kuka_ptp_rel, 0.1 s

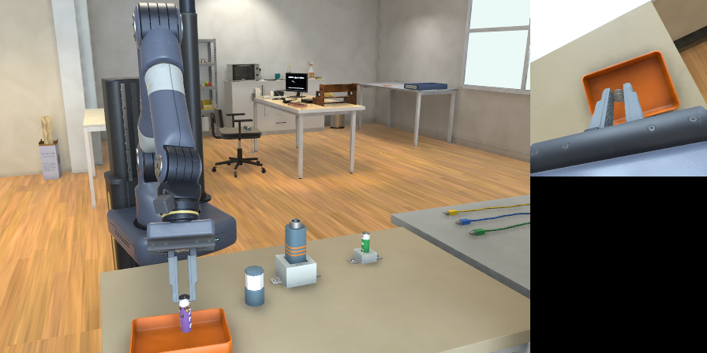R joints 16 33 99 -15 16 -160, 555 -161 90, 49 -22 -85, -39 -92 1, 17. Torso joints 502. Camera 1214 -432 480, -81 53 -26, 55 83 -1

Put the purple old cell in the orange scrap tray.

PTP_REL {A1 0.03, A2 0.72, A3 0.15, A4 -0.95, A5 -0.83, A6 0.96}
GRIP(0.5)
